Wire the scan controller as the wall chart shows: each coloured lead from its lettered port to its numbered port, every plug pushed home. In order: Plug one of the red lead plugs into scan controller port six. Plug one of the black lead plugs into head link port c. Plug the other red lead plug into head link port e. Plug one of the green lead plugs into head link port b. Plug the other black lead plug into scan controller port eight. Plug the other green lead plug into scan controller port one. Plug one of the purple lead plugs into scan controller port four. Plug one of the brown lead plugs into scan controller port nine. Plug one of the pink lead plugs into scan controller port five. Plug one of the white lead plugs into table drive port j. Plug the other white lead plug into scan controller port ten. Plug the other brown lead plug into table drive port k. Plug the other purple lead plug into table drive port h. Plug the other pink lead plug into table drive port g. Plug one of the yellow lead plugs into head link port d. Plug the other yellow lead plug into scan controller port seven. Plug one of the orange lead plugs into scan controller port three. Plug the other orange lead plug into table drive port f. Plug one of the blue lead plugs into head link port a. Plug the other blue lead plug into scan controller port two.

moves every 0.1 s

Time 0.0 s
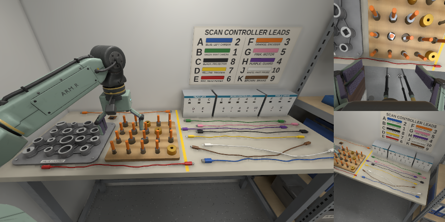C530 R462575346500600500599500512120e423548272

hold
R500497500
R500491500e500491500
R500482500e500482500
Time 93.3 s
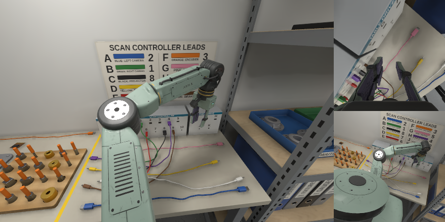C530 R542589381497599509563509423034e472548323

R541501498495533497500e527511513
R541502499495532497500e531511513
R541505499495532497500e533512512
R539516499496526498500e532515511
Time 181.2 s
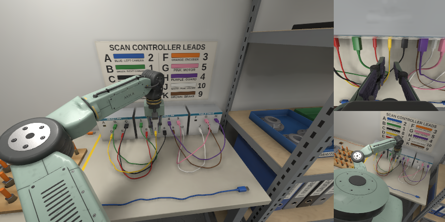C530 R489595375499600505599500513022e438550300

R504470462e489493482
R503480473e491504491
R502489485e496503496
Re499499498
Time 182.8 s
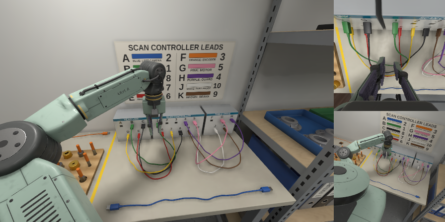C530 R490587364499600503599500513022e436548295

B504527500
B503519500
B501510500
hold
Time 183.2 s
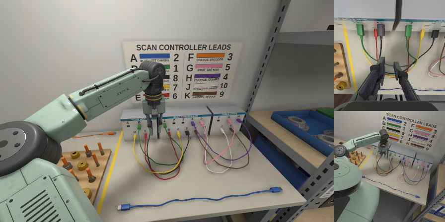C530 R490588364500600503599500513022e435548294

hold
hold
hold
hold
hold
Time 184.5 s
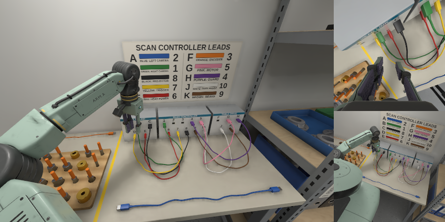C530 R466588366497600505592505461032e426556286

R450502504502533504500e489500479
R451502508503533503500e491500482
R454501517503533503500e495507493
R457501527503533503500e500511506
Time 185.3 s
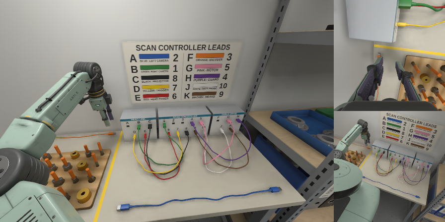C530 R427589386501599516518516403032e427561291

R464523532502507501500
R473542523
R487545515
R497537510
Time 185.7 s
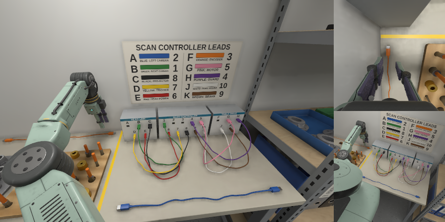C530 R416603396502599517512517402032e431567300

R501520505
R501508502
R500501500
R501501500
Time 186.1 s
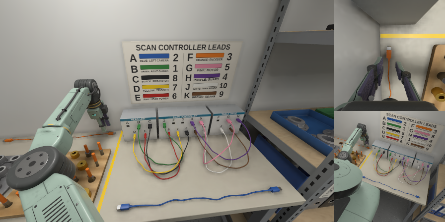C530 R416608397501598518512517402032e430571300

hold
hold
hold
R500507502500500500495
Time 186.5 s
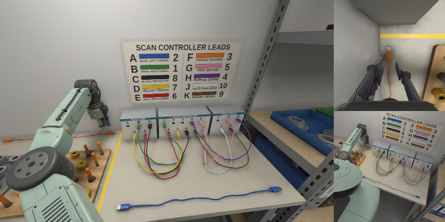C530 R416608397501598518512518402032e430571300

R501515504e500504501
R501520505
R501520505
R500518504
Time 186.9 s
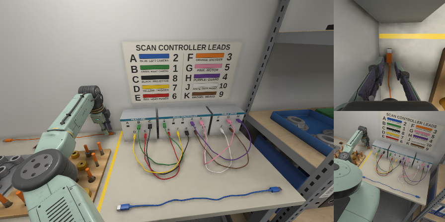C530 R416617399501598518512517402027e430574301

R500514503
R500508501
hold
hold
R500500500500500500473
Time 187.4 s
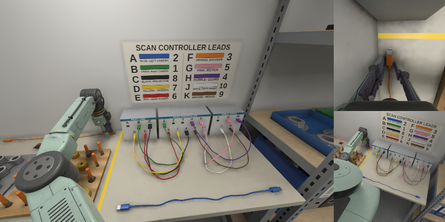C530 R416620400501598518512517402027e430576301

R500500500
hold
hold
hold
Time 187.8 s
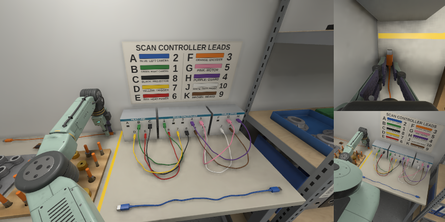C530 R416620400501598518512517402015e430576301

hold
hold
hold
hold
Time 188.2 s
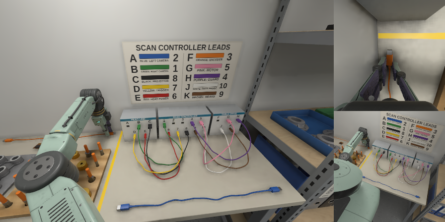C530 R416620400501598518512517402014e430576301

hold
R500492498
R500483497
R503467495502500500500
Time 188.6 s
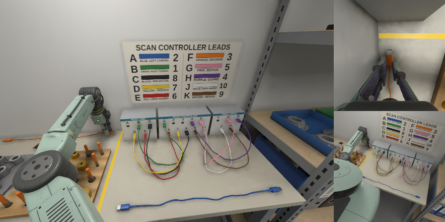C530 R416616399501598518512518402014e430575301

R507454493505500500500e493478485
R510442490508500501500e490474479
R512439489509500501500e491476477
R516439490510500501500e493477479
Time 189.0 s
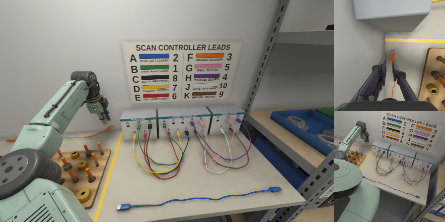C530 R420594395500596528512528405015e427565293

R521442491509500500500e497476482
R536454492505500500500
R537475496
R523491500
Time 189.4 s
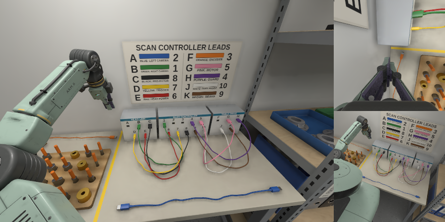C530 R431575392499593537512537408000e427556289

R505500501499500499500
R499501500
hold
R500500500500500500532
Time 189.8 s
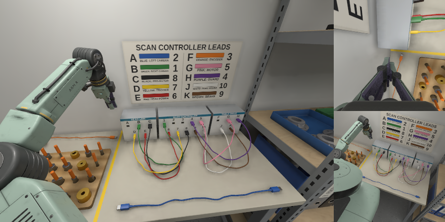C530 R434574392499593536512536407000e427556289

R497506500498501500500
R494514500496503500500
R489529500491505499500
R482542499486507499500
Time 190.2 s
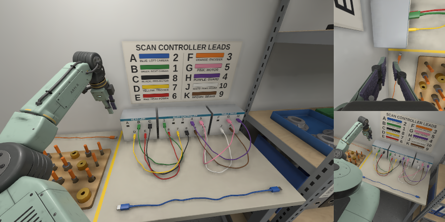C530 R432580392501595530509530405021e428559292

R478553499482510500500e512516523
R478556499482511500500e516516528
R482549498487507501500e510517519
R488538498494503501500e501516506
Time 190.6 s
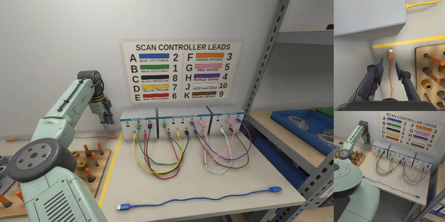C530 R423603391504600506496506400032e433566302

R494523499
R498510500
R500502500
hold
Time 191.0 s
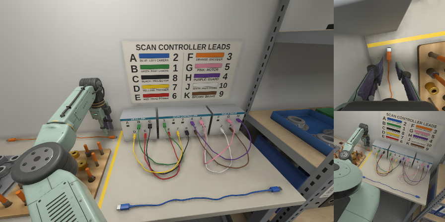C530 R422608391504600504495505400032e432569302

hold
hold
R500508501501500500495
R499515502
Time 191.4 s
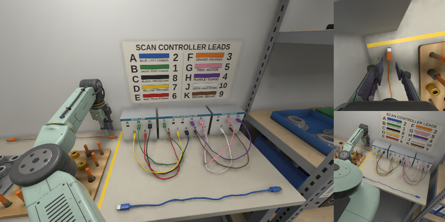C530 R421611391504600505495506400031e431570301

R499520502
R500521502
R500519501
R500514501
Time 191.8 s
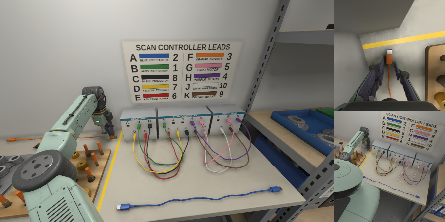C530 R421619392504600505495506400027e430574301

R500507500
hold
R500500500
R501500500500501500473
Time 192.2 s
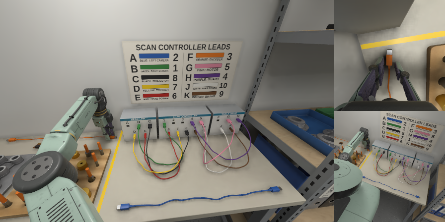C530 R421620392504600505495506400027e430576301

hold
R500500500500500500500
hold
hold
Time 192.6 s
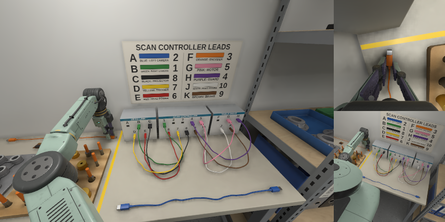C530 R421620392504600505494506400014e430576301

hold
hold
hold
hold
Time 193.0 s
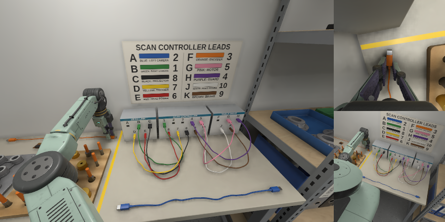C530 R421620392504600505494506400014e430576301

hold
R500492500
R500482500e503488501
R501467499503498500500e500480497
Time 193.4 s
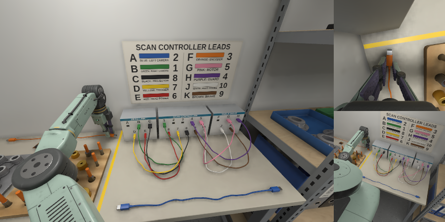C530 R421615392504600506495506400014e430573301

R501454499506496500500e497478490
R503441499511495499500e493476484
R505436499514493499500e491476479
R509437499514492500500e493477479
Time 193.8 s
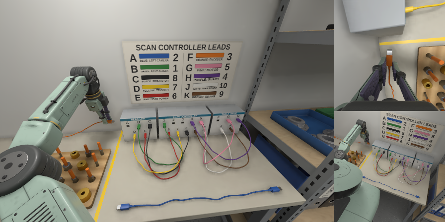C530 R423590392502597523504523403014e428564294

R516441500513493500500e496479482
R533455500508495500500e502481492
R549470500502497500500e509483503
R561481499499498500500e512485509
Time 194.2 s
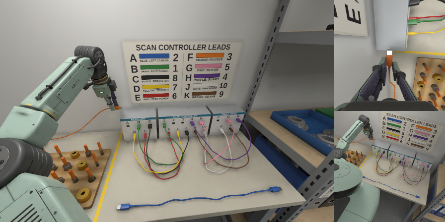C530 R439572392500595532510532406014e429555291

R563489495497498499500e512488510
R560496486496498499500e508491506
R558502477495499499500e504494502
R553509467494499499500e499498497
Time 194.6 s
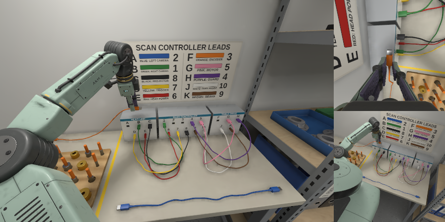C530 R465572385499596527513527405014e432551293

R549513459492499498500e497500495
R545515456491500498500e497500495
R545516456491500498500e499499498
R548515458491499498500e502498502
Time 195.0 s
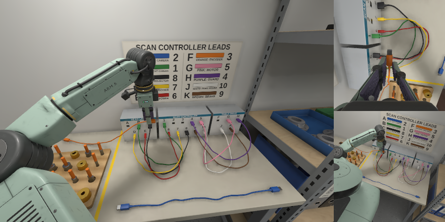C530 R485578367501599517514516402014e431550291

R549513462492498498500e507496507
R554511464493494498500e512492511
R557510468495489499500e516488513
R559508472496486499500e522485517
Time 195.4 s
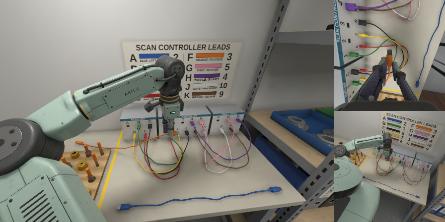C530 R508582352501600509526509404014e436546295

R560507475497484498500e526495527
R562506476497483498500e530497530
R562506477497484498500e535502534
R563505477497484498500e539505535
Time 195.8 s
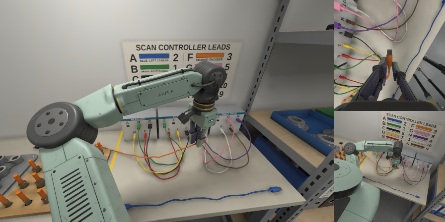C530 R534585342501600505548504412014e449544307

R560506479498483497500e541507533
R557507484498482498500e542501526
R549506493498481498500e540506524
R517504513499476499500e517507512
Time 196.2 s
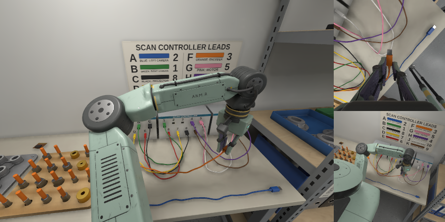C530 R556587337501600503570501428014e467546320

R483503532500471499500e491503498
R465501543501468499500e479499490
R463501543501468500500e482497489
R464501542501468501500e487496491
